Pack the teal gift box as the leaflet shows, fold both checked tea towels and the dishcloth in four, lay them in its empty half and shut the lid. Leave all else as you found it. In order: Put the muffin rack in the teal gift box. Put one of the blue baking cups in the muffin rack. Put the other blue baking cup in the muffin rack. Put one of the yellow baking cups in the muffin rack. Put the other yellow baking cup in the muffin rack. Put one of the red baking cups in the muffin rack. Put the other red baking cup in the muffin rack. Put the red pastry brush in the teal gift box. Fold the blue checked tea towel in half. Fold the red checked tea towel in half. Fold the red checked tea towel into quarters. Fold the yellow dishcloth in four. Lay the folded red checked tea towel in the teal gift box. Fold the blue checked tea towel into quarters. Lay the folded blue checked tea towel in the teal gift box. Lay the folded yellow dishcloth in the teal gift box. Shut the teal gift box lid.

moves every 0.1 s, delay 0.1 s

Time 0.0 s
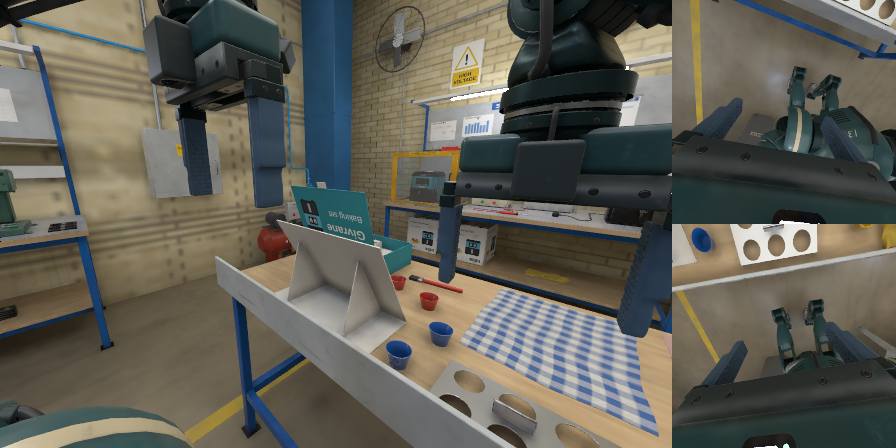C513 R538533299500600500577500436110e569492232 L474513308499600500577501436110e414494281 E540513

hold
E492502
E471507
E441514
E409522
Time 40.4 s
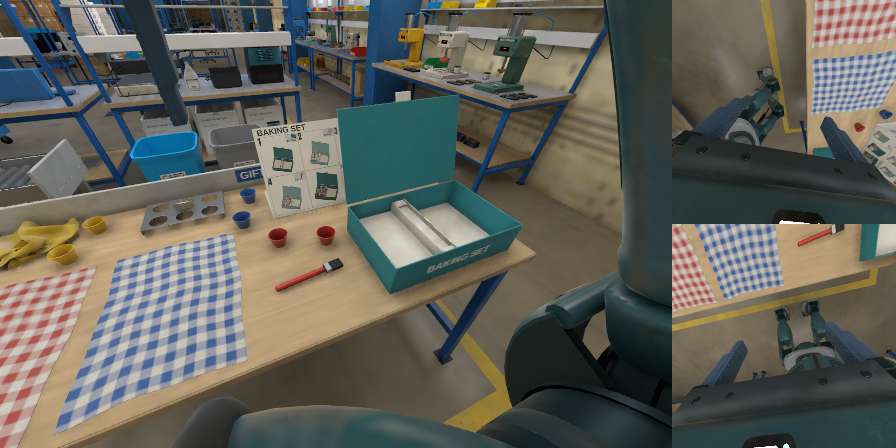C540 R453522295500600500592500540110e527481292 L379540237515599504484498599110e383521169 E477540

L494548519492471497500e479538516
L499546522492473499500e480537522
L504544525492474500500e482536524
L508541527493476501500e485533527
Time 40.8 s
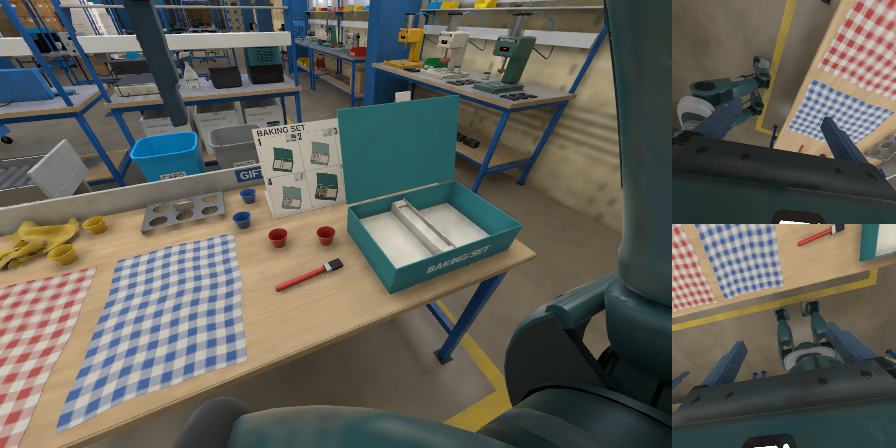C540 R453522295500600500592500540110e527481292 L377559244517599501449508585110e376534175 E477540

L512537528494478503500e488531529
Re500499501 L516533528495480504500e490527530
L518529528497482504500e493523531
L519525528498484505500e494519530
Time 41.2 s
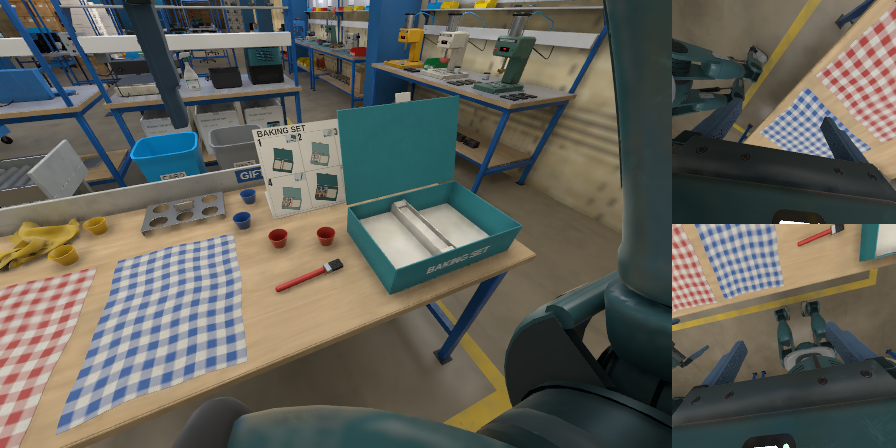C540 R453523295500600500592500540110e527481292 L383578258513599497421512560110e369551191 E477540

L519522526498485505500e496516530
L519517524499487505500e497513527
L519514521500489504500e498510523
L517511518501490504500
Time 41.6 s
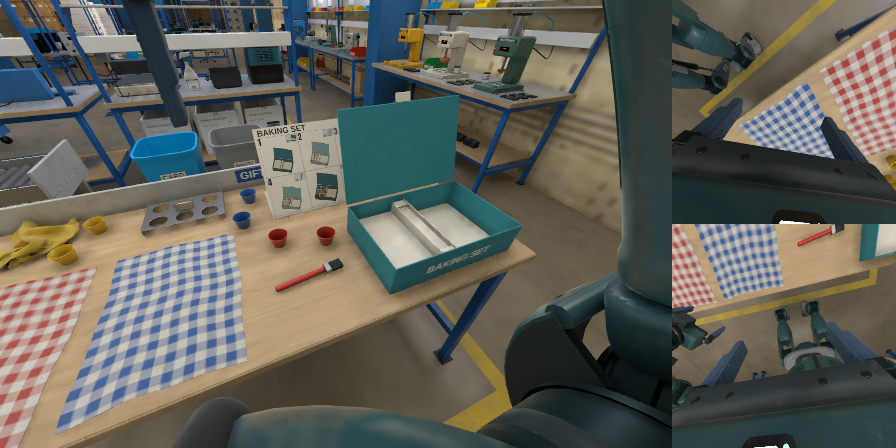C540 R453522295500600500592500540110e527481292 L390586268507600497410508543110e368555201 E477540

L515509515502492504500
L513507512502494503500
L510505509501495502500
L507503506501497501500e501501508
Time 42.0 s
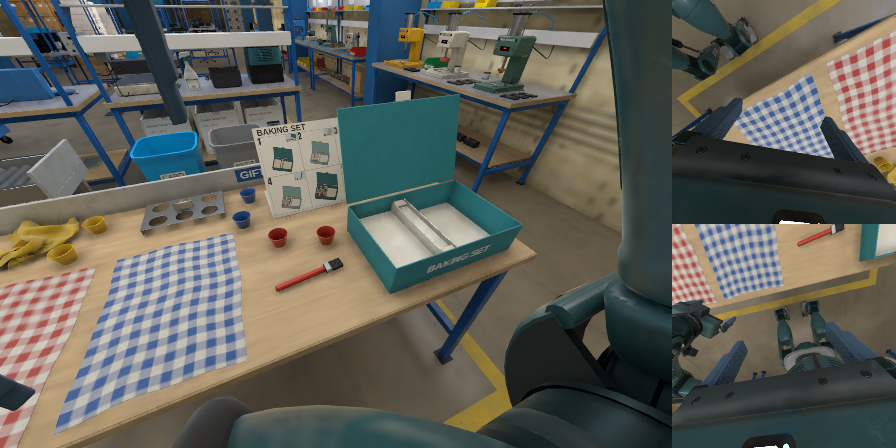C540 R453522295500600500592500540110e527481292 L397589275501600499405501531110e368559211 E477540

L504501503501499501500e500498503
L501500501e500498501
hold
hold
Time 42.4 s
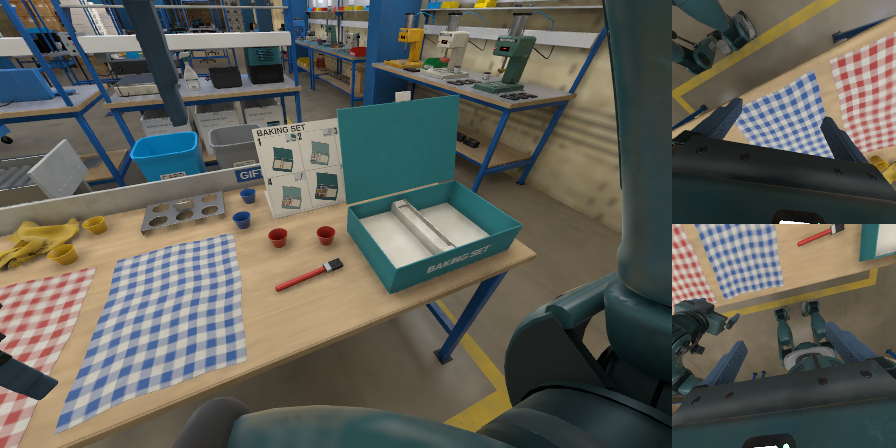C540 R453522295500600500592500540110e527481292 L399590277500600500404500529110e368559212 E477540

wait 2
R502502502499499500500
R506504505497498500500
R509506508496497500500e509508518
R512509510495496501500e512513525
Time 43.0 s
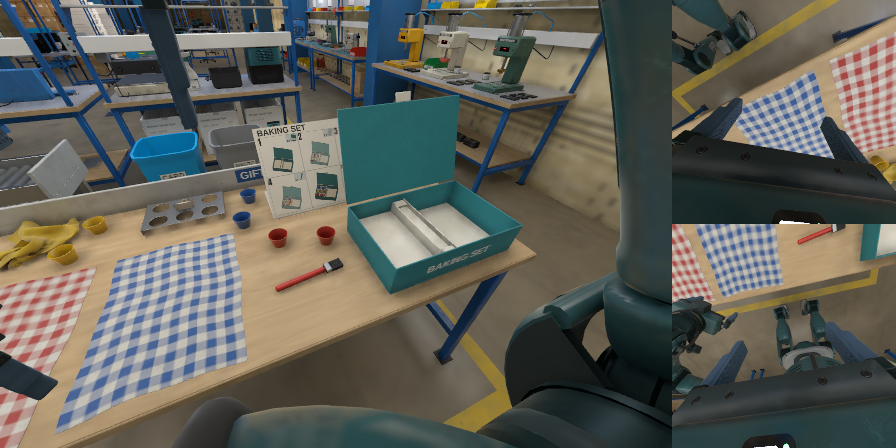C540 R455524297500600496591501542110e529483296 L399590277500600500404500529110e368559212 E477540

R515512513494495501500e517517529
R519515516493495502500e520521532
R522517519492494503500e524527535
R525520521492494504500e528533535
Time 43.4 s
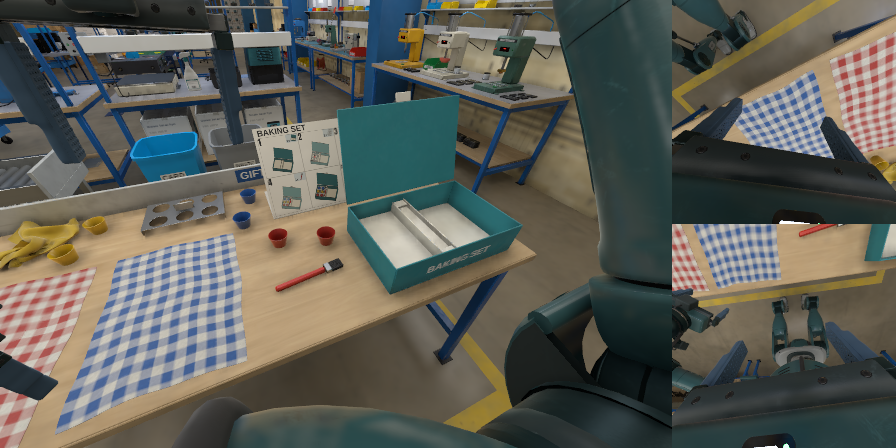C540 R463530303498599486587509549110e538492310 L399590277500600500404500529110e368559212 E477540

R528524523493495504500e532538534
R532527524493495505500e535543532
R535529524494496506500e540547528
R538532525496498506500e543550521
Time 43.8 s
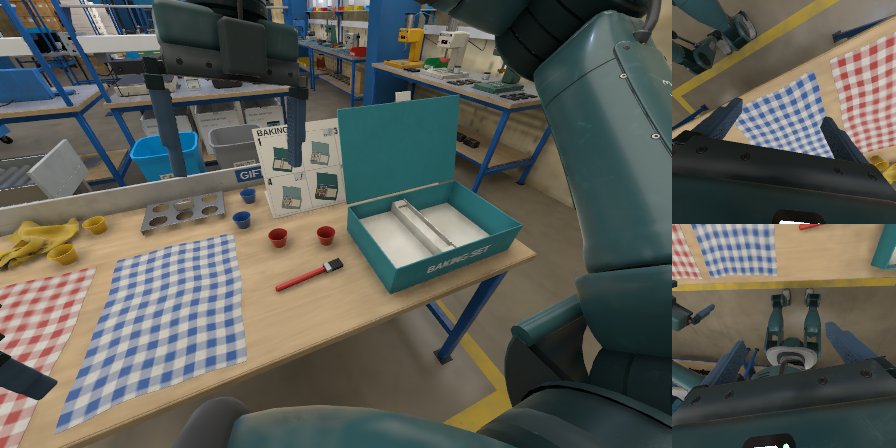C540 R475540312492597476582519553110e549505321 L399590277500600500404500529110e368559212 E477540

R541535524498500506500e545552514
R543537522499502505500e548552506
R545538520501503504500e547548498
R547538517503504502500e548544490
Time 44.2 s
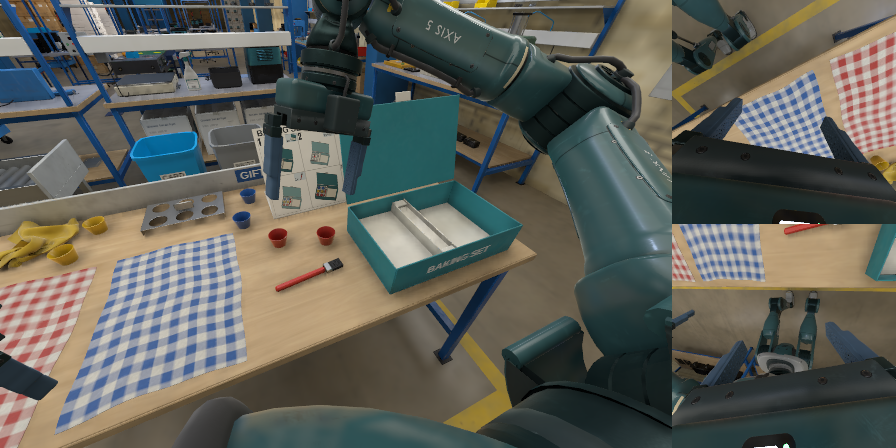C540 R495558324483595474581529552110e574533328 L399590277500600500404500529110e368559212 E477540

R549537514504505500500e548537483
R550535510505506499500e545531478
R549532507506506497500e542525474 Le500502500
R548528504507506495500e536517472
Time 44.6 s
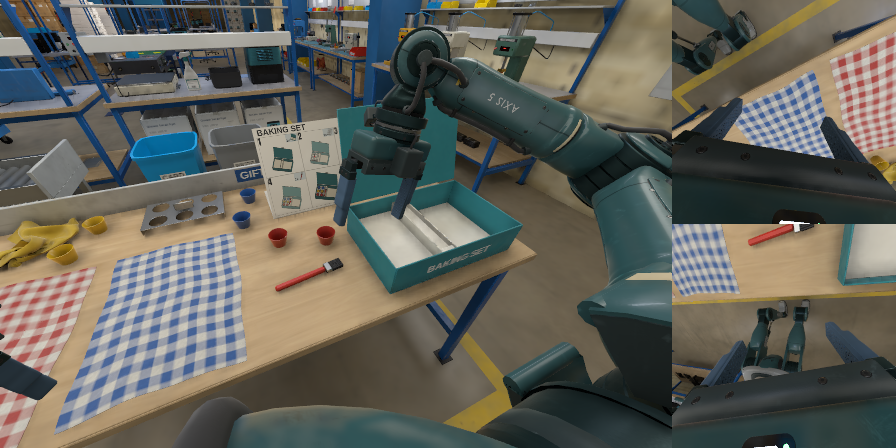C540 R517573328482597483585524547110e594547318 L399590277500600500404500529110e368559212 E477540

R545524501507506493500e532511472
R542520498506505492500e528506473
R537516497506504492500e522502476
R532512497505503492500e518499479
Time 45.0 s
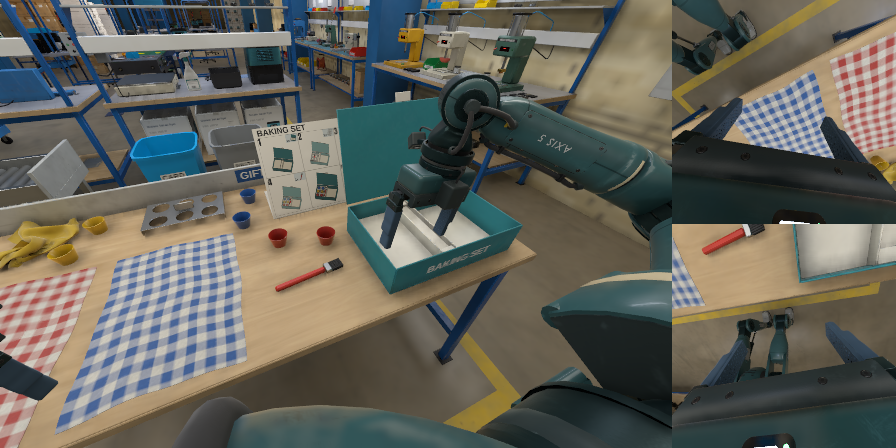C540 R534582328490599493590512542110e605550309 L399590277500600500404500529110e368559212 E477540

R527508497504502493500e516498481
R521505497503501495500e511497485
R514504497502501496500
R507502499
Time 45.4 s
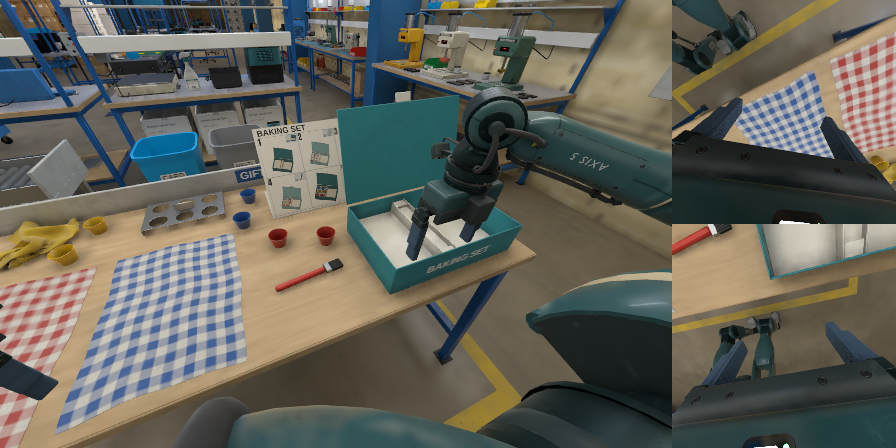C540 R545585327498600499591502540110e612549301 L399590277500600500404500529110e368559212 E477540

R502500500501500499500
R500500500
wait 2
E502500
E518500
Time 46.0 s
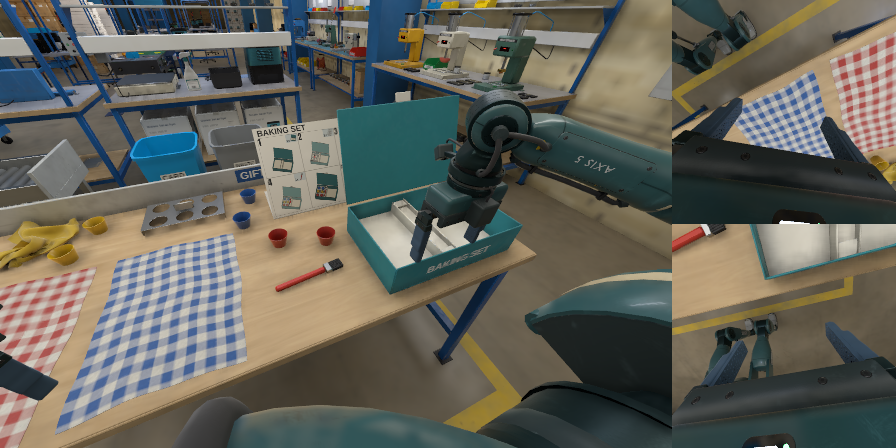C540 R546585327500600500592500540110e613549299 L399590277500600500404500529110e368559212 E477540

E547500
E581500
E611500
E631500
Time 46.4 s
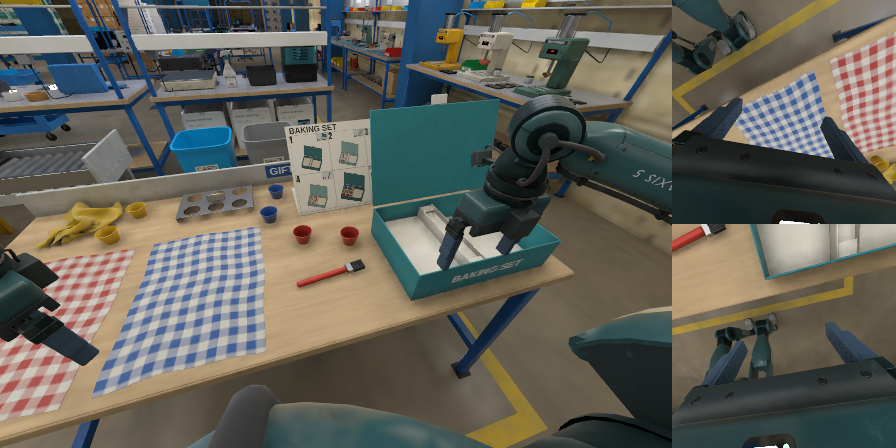C540 R561585318500600500597500525110e623549280 L408590292500600500410500544110e367559233 E487540

E637500
E629500
E608500
E576500
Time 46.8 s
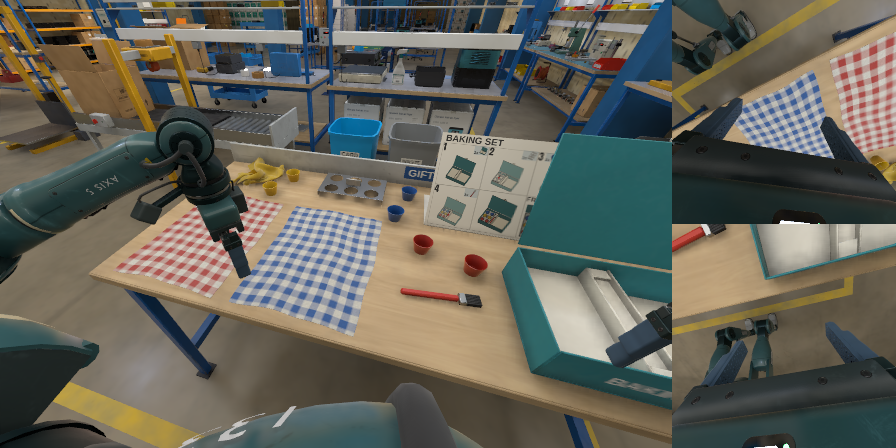C540 R600585270500600500595500468110e632549204 L457590331500600500448500586110e391559303 E519540

hold
hold
hold
hold
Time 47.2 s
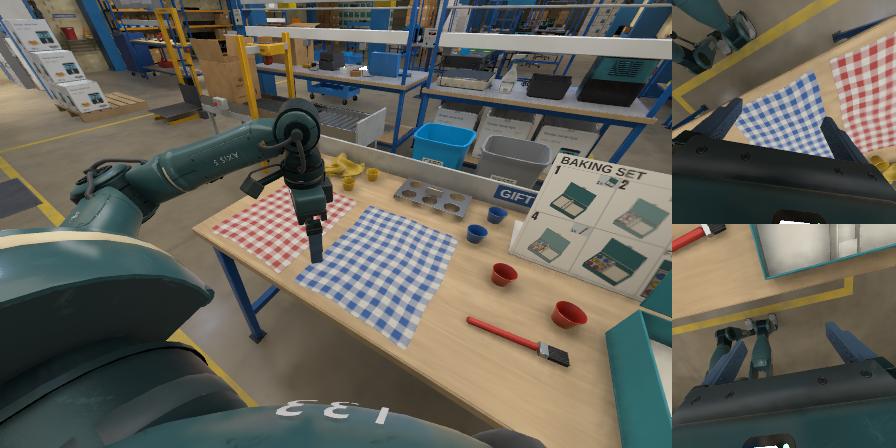C540 R608585243500600500584500445110e622549171 L485590338500600500472500596110e415559328 E534540

hold
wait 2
B500501498
B501502491
B503504481
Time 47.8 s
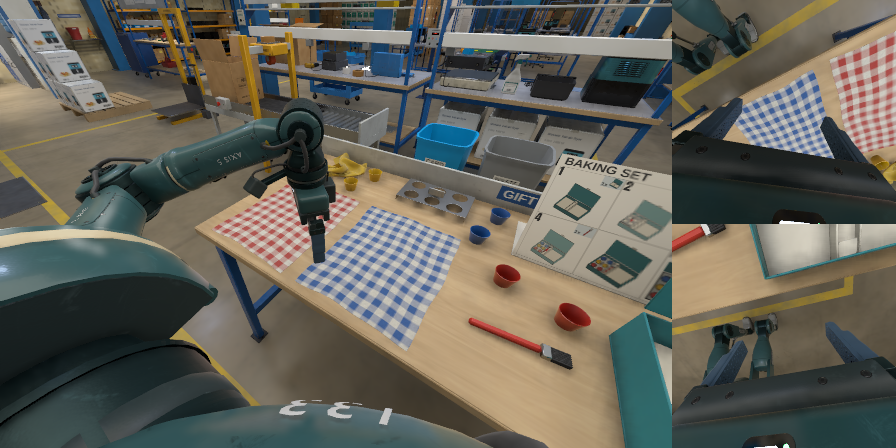C540 R608585242500600500583500445110e621549171 L486590338500600500473500596110e415559329 E534540

B506506469
B508509459
B509510450
B510512443
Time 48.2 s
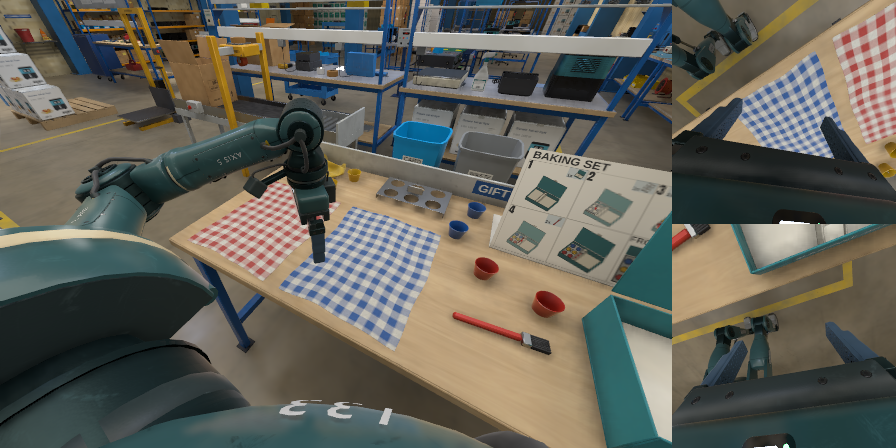C540 R608585242500600500583500445110e622549172 L486590338500600500473500596110e413559327 E534540

B512513435
B513515430
B514515426
B514516423
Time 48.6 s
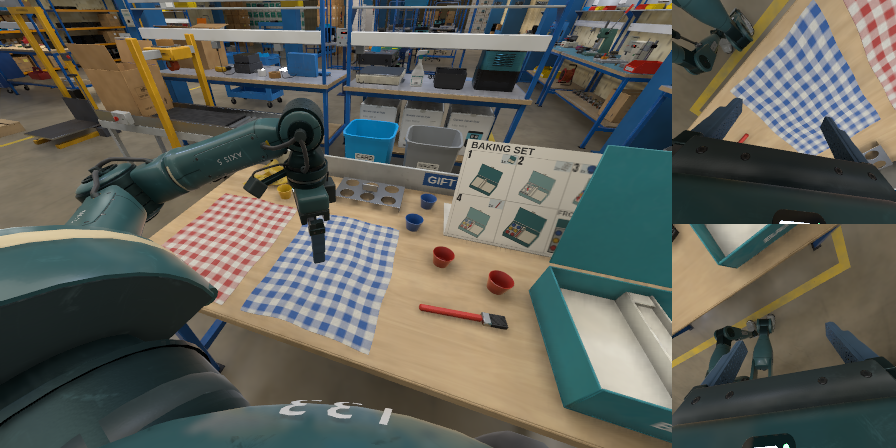C540 R608585242500600500583500445110e623549173 L486590338500600500473500596110e413559326 E534540

B514516422
B514516422
B514515424
B514514427
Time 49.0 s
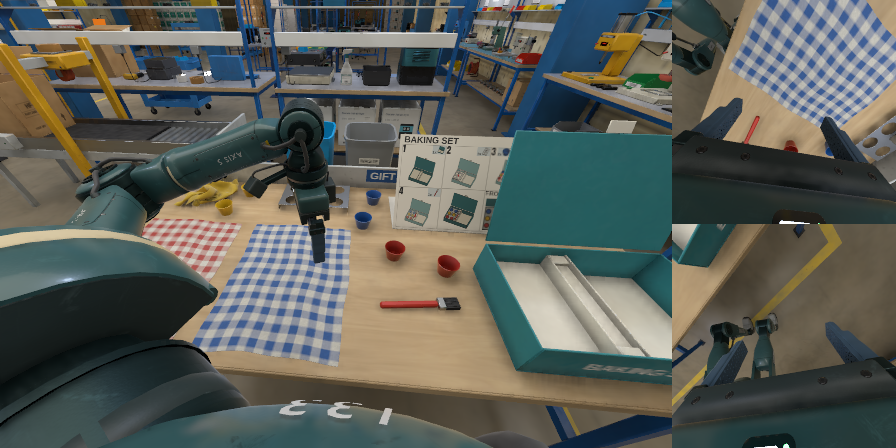C540 R608585242500600500583500445110e621549170 L486590338500600500473500596110e415559329 E534540

B513513432
B511513438
B510511446
B508509455
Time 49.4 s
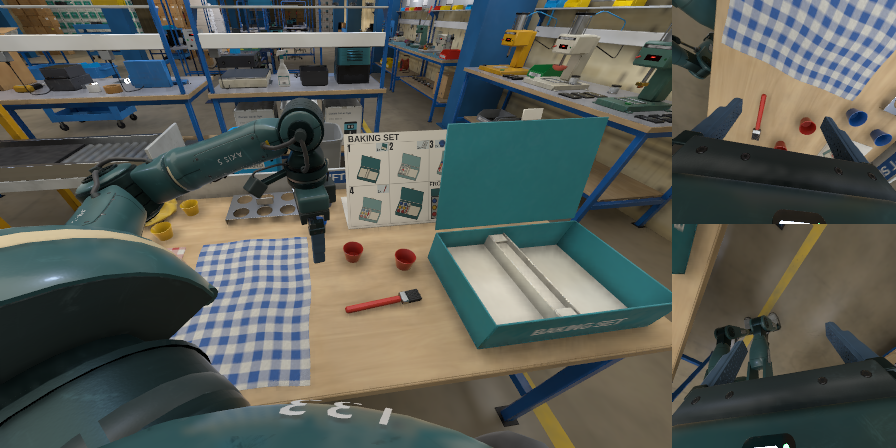C540 R608585242500600500583500445110e623549172 L486590338500600500473500596110e413559327 E534540

B506507465
B504506475
B503504486
hold
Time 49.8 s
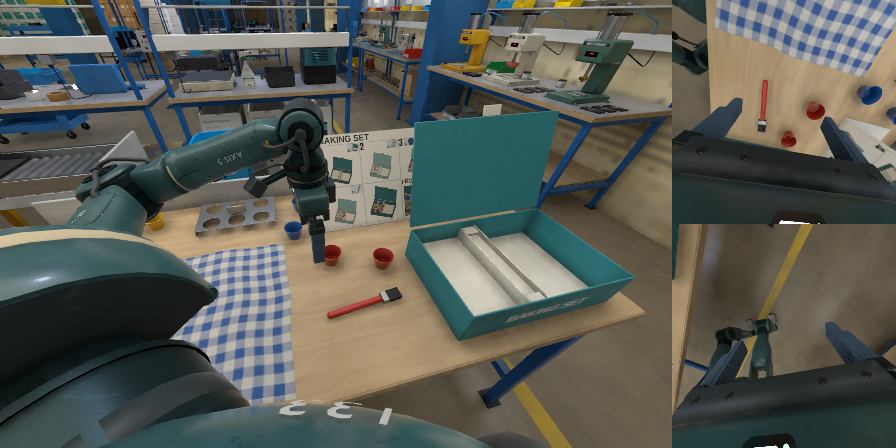C540 R608585242500600500583500445110e622549171 L486590338500600500473500596110e415559328 E534540

hold
hold
hold
hold
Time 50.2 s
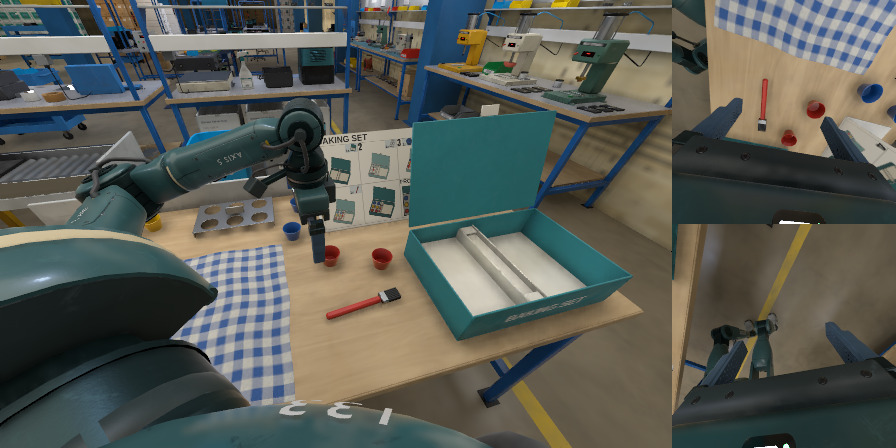C540 R608585242500600500583500445110e621549170 L486590338500600500473500596110e415559329 E534540

B501502500
B507507500
B514515500
B518520500
B517520499
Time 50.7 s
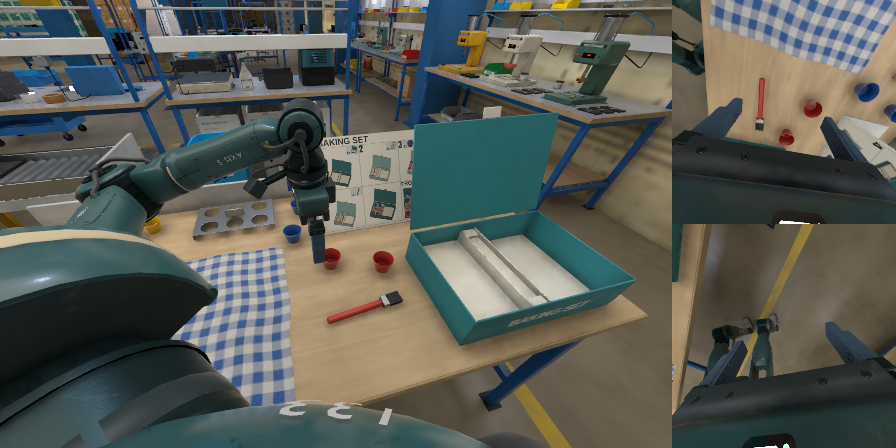C540 R608585242500600501583500445110e621549171 L486590339500600501473499596110e415559330 E534540

B512513499
hold
hold
B497497500
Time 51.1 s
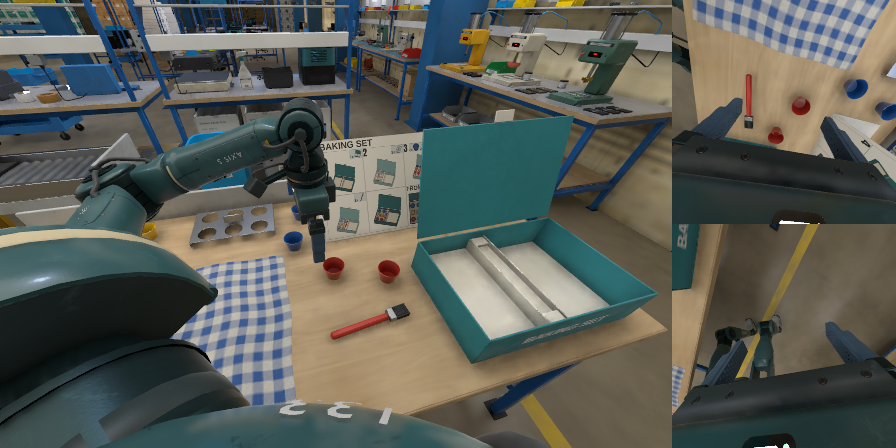C540 R608585242500600500583500445110e621549170 L486590339500600500473500596110e415559329 E534540

B494493500
B495494500
hold
hold
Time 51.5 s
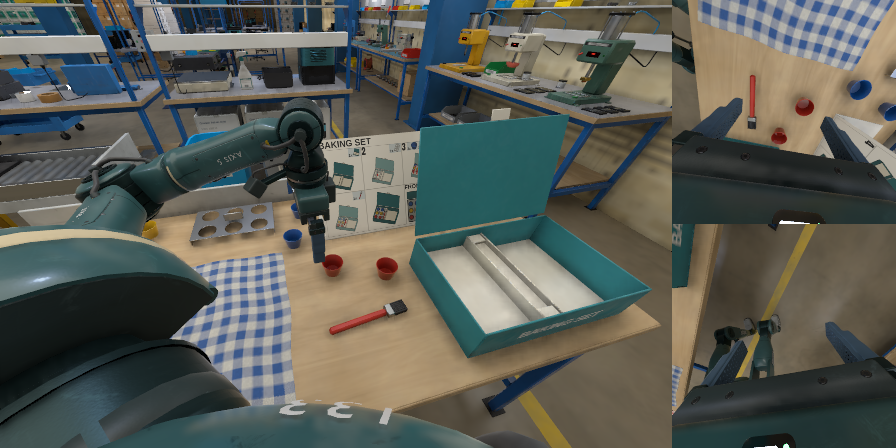C540 R608586242500600501583500445110e621549171 L486590339500600501473499596110e415559330 E534540

hold
hold
hold
hold
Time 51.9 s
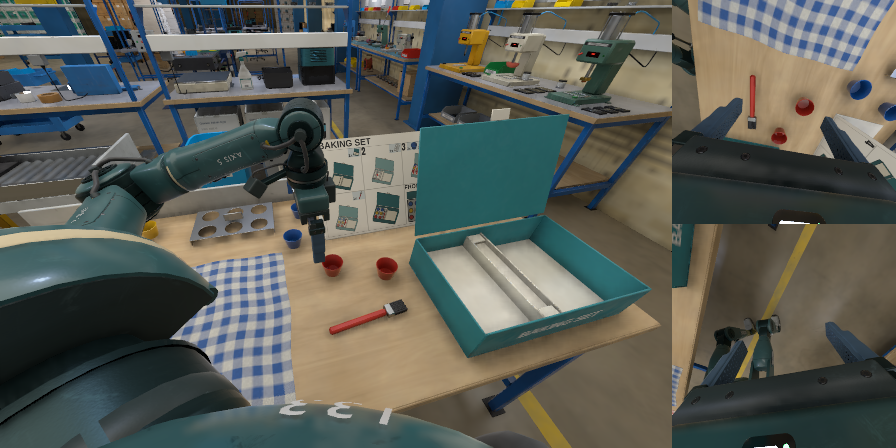C540 R608585242500600500583500445110e621549171 L486590339500600500473500596110e415559329 E534540

hold
hold
L500500500
L500500500
hold
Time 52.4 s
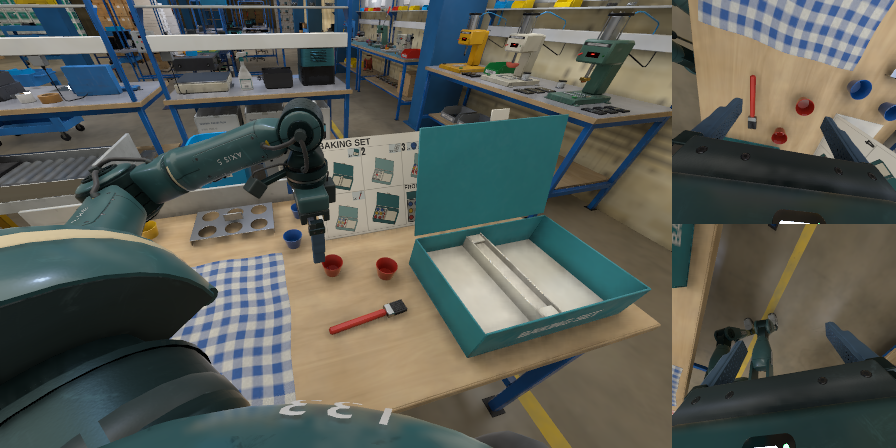C540 R608585242500600500583500445110e621549170 L486590338500600500473500596110e415559329 E534540

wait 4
B498498500
B497496500
B496496500
hold
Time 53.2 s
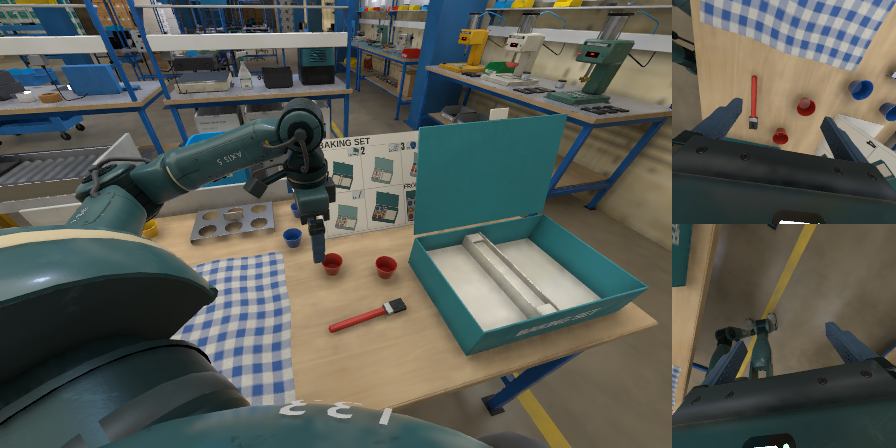C540 R608585242500600500583500445110e621549171 L486590339500600500473500596110e415559329 E534540

R500502500 L500502500 B502501500
R500508501e500508500 L500509501e500508500
R500517501e500517501 L500517501e500517500
R500521500e500522501 L500521500e500521500
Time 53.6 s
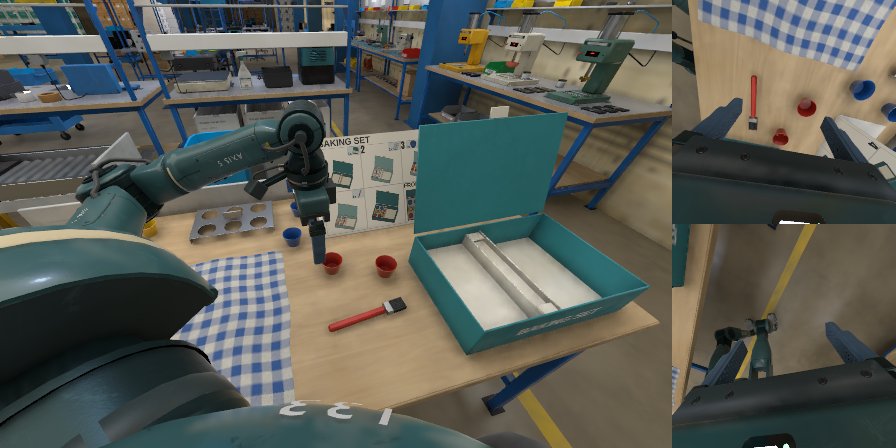C540 R608586242500600500583500445110e621549170 L486591338500600500473500596110e415559329 E534540

R500519499e500520500 L500518499e500519500
R500514500e500516500 L500514500e500516500
L500507500
R500501500 L500501500
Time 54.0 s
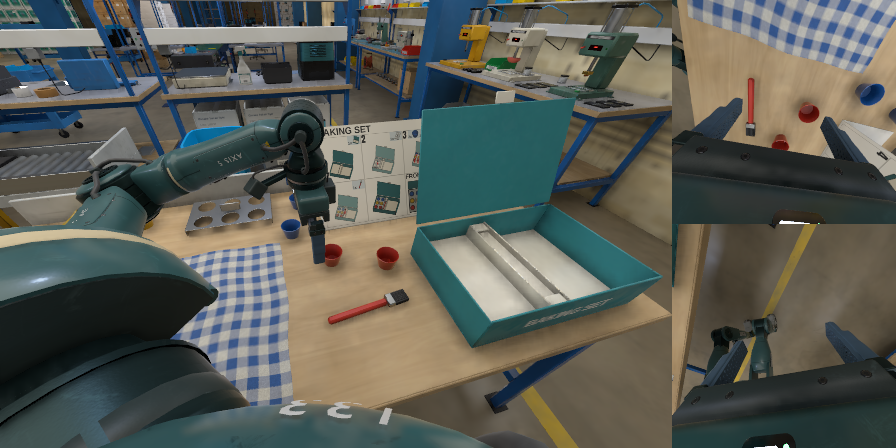C540 R608586242500600500583500445110e621549170 L486591338500600500473500596110e415559329 E534540

hold
hold
hold
L489500507500500500496e488490495
L477500516501500500490e478483489
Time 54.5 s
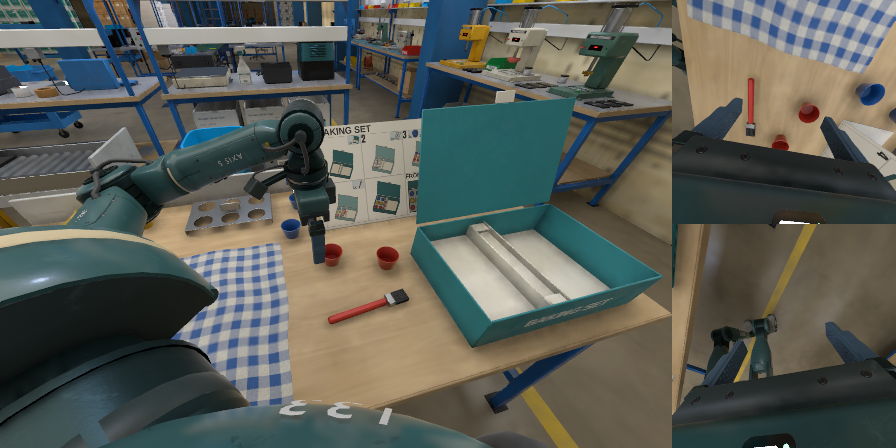C540 R608586242500600500583500445110e621550170 L486591339500600500473500596109e413558328 E534540

L466501524
L460501529501500500494
L458502531502501500500
L459502531502501500493
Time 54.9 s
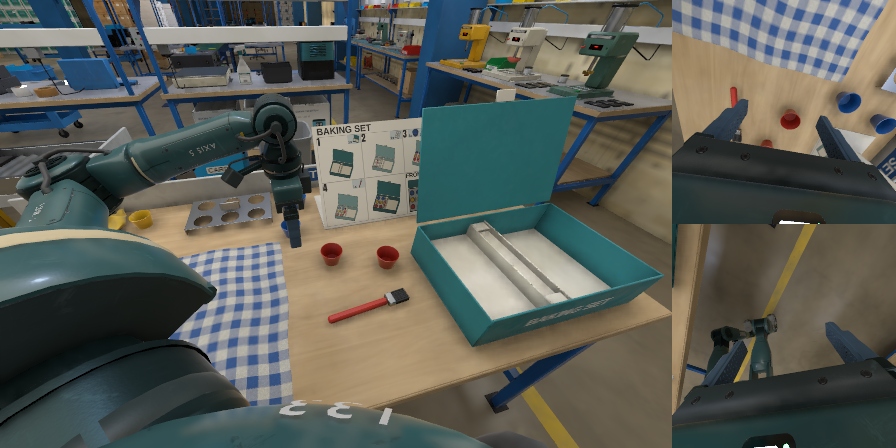C540 R608585242500600500583500445110e621549171 L470591350500600502473498596094e401551319 E534540

L461503531502500501500
L463503531502500501494
L463504531
L465505531502500501494
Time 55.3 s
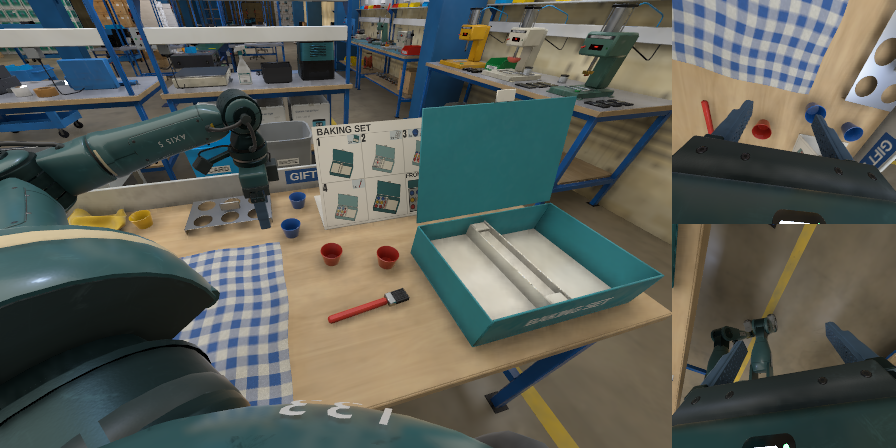C540 R608585242500600500583500445110e621549171 L453592363499600504474496596081e395547314 E534540

L467506531
L468506531502501500494
L469507531502501500500
L470507531502500501493
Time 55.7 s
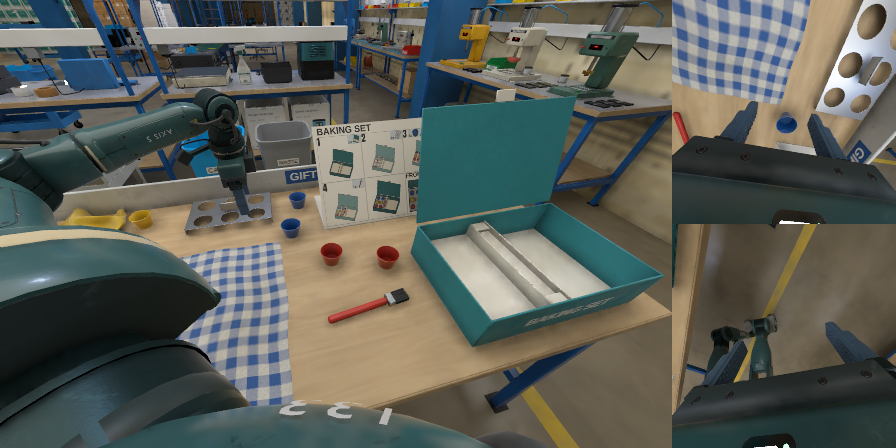C540 R608585242500600500583500445110e621549171 L440594375499600505475495597069e394547313 E534540

L473508531502500501500
L475509531502500501494
L476509531502500501500
L477510531502501500495
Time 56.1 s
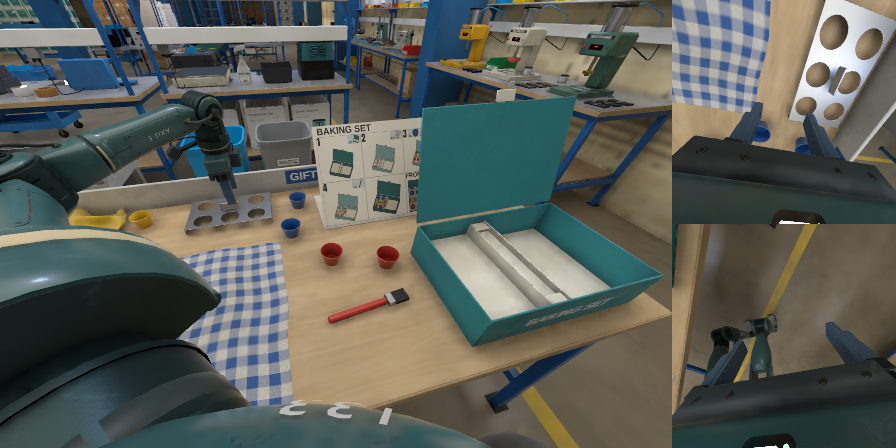C540 R608585242500600500583500445110e621549171 L426598390498600507475492596056e399550317 E534540

L479514531502501500500
L481519531502500501495
L483527531
L484531530
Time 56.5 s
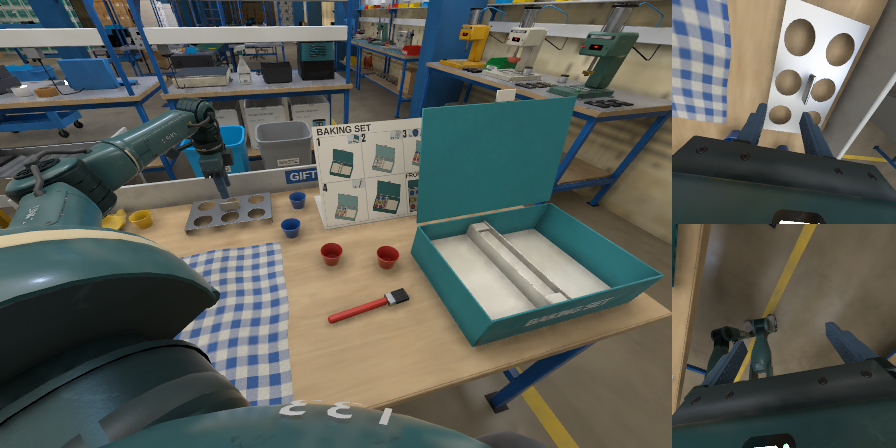C540 R608585242500600500583500445110e621549171 L416605403498600509476491597045e408556325 E534540

L488528524
L493520516
L498510508
hold
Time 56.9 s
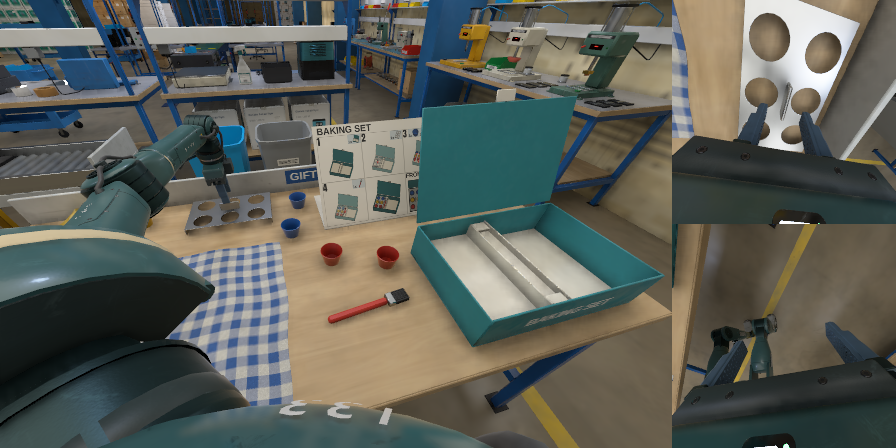C540 R608585242500600500583500445110e621549171 L411615411498600509476491597045e418558331 E534540

hold
hold
L500504501500500500494
L499508501499500500487
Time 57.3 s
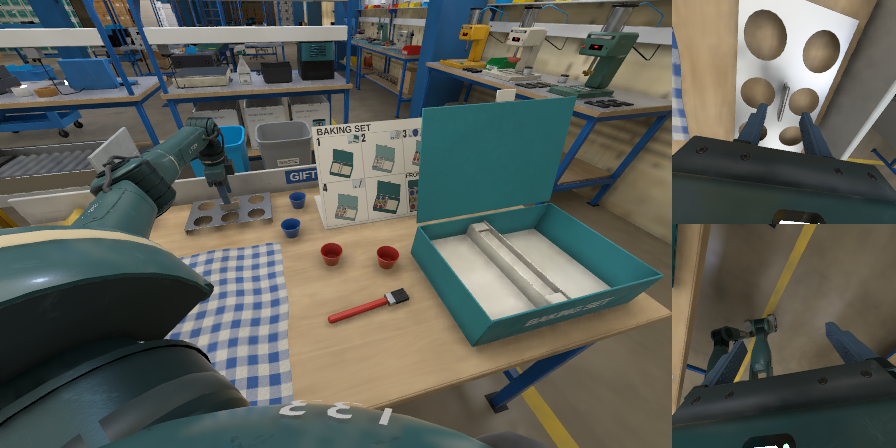C540 R608585242500600500583500445110e621549171 L412616412497600509476490597045e419558331 E534540

L499512500
L500515500500500499492
L499516500
L499516500499500500497
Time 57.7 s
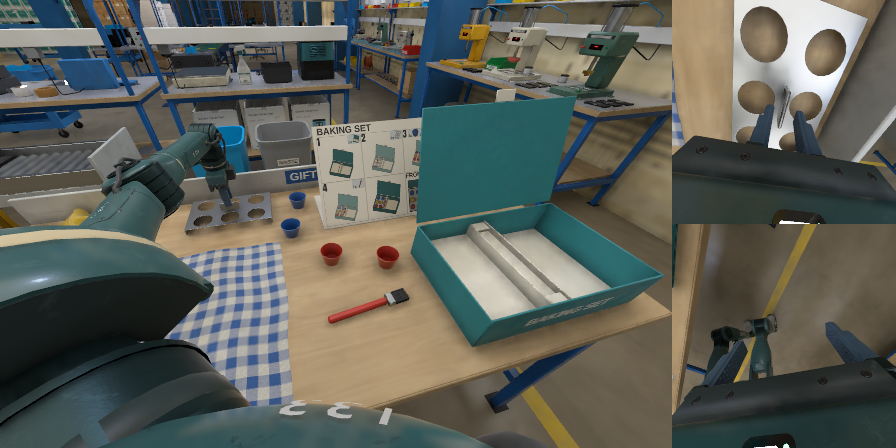C540 R608585242500600500583500445110e621549171 L411621412498600509476491597025e422560333 E534540

L500513500
L500508500
L499504500
hold
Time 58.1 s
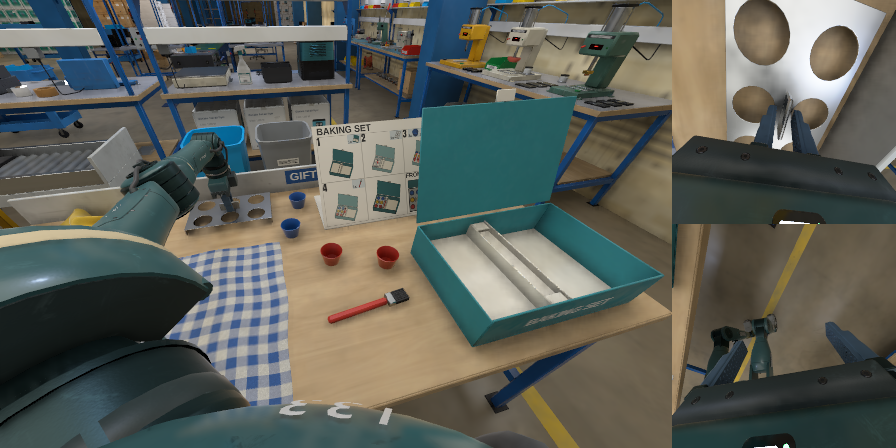C540 R608585242500600500583500445110e621549171 L411626412498600508476492597022e427561335 E534540

hold
hold
hold
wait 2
L499500500
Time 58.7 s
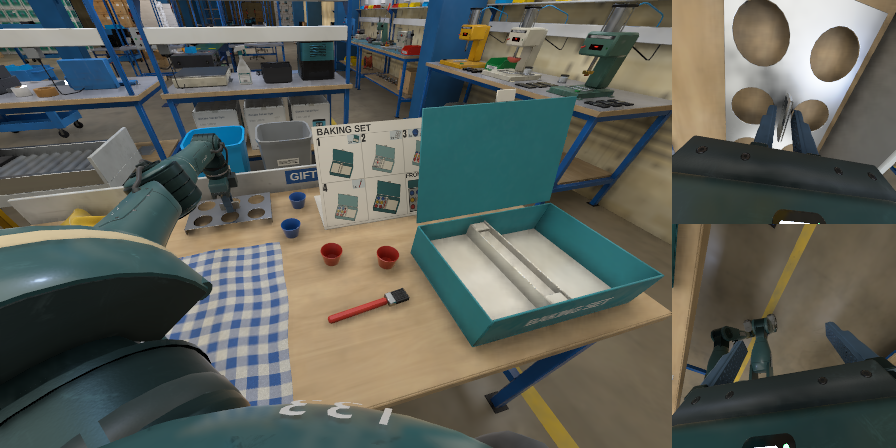C540 R608585242500600500583500445110e621549171 L411627412498600508476492597022e428561335 E534540

hold
hold
hold
L500500500500500500478
hold
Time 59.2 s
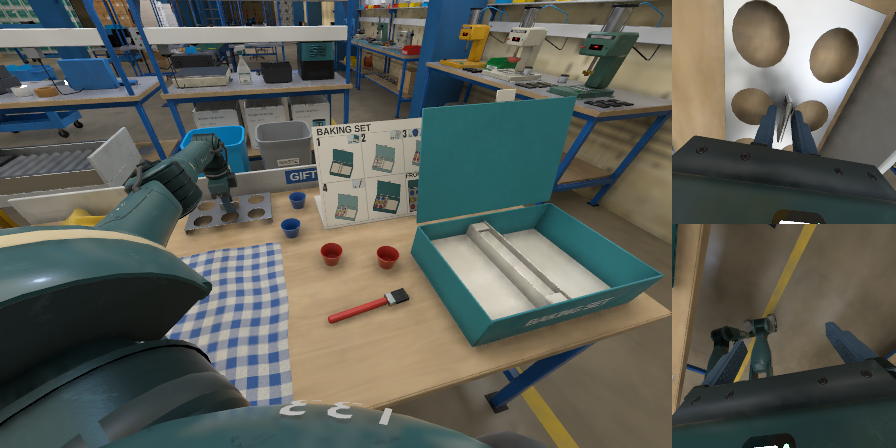C540 R608585242500600500583500445110e621549171 L411627412498600508476492597018e428560335 E534540

hold
hold
L500501501500500500500
hold
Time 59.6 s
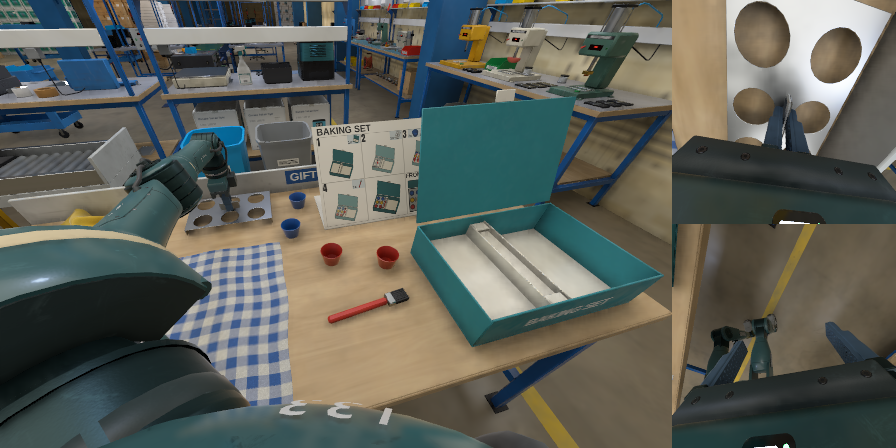C540 R608585242500600500583500445110e621549171 L411626411498600507476493597006e428560335 E534540

hold
hold
L500496502
L501488500
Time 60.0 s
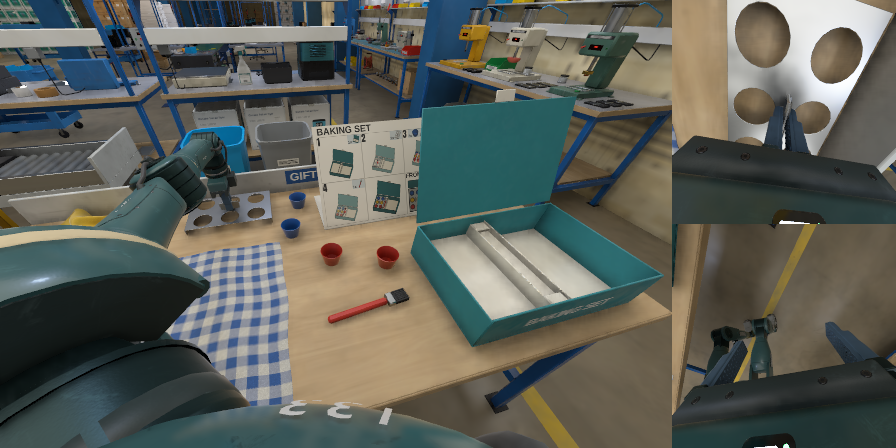C540 R608585242500600500583500445110e621549171 L411626411498600506476494597006e430559336 E534540

L501479495500500500500
L504473491499500499500
L506470489498500499500
L507471488497500499500
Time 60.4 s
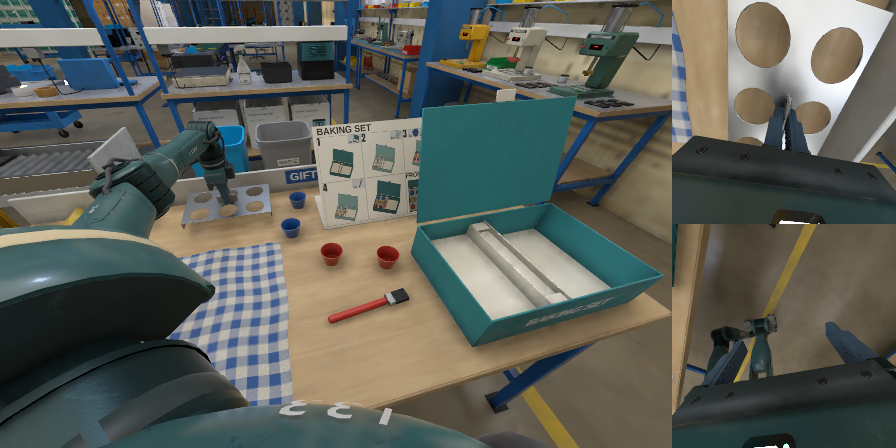C540 R608585242500600500583500445110e621549171 L412617409498600506476493597006e419559331 E534540

L509473486497500499500
L511474483498500499500
L512476481498501499500
L513478480497501499500
